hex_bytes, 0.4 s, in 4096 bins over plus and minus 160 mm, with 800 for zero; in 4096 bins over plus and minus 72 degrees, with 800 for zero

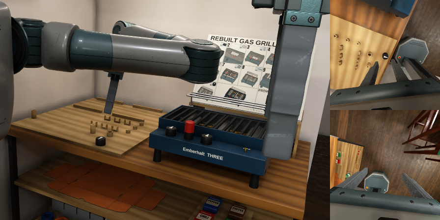R 133 107 350, 0 100 0, -30 0 -96, 128. L -169 320 1096, -18 98 -1, 7 0 -100, 48. Base. Camera 468, 2 27 96, 100 -8 0

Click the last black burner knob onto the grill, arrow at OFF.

8008008008008008000007E7811A597F67E77C89FF800800800
